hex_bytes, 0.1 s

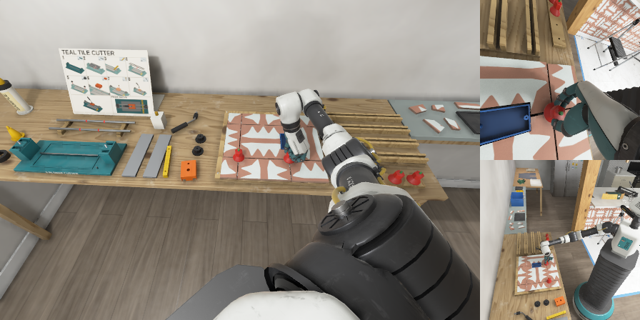R 202 654 576, -20 96 18, 73 27 -63, 25, tips 13 26 124, 24 65 125, 6 66 125, -10 41 58, -21 40 53. Base. Head -40 50. Camera 706, 0 77 64, 100 0 0

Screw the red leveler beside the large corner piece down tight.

7FF8077FF7FE8C9AADE4C8008008008008008008008008008008008007FB80B7E9800800800800800
